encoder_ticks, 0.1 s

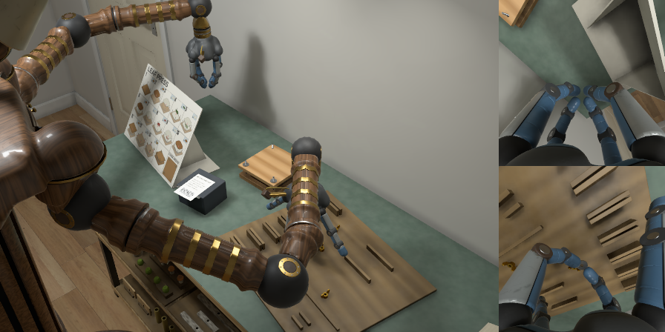R joints 60 71 -89 105 71 -96 40, 656 -331 68, 0 0 -100, 100 7 0, 15, tips 0 -17 163, 141 0 162, 0 18 163, -138 0 165. L joints 42 94 -89 72 94 -92 35, 821 336 238, 0 0 -100, -100 -8 0, 16, tips 0 18 179, 18 0 179, 0 -18 178, -18 0 179. Torso joints 292. Base. Camera -179 -1156 1193, 49 63 -60, 76 -64 -5
2734,2852,1038,3245,2860,957,2499,15,0,-17,163,141,0,162,0,18,163,-138,0,165,2528,3123,1036,2872,3117,1000,2448,16,0,18,179,18,0,179,0,-18,178,-18,0,179,292,0,0,2048

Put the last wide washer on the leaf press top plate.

2733,2852,1039,3245,2860,956,2500,12,0,-16,162,142,0,162,0,16,162,-141,0,162,2528,3123,1036,2872,3117,1001,2448,16,0,18,179,18,0,179,0,-18,178,-18,0,179,292,0,2,2048
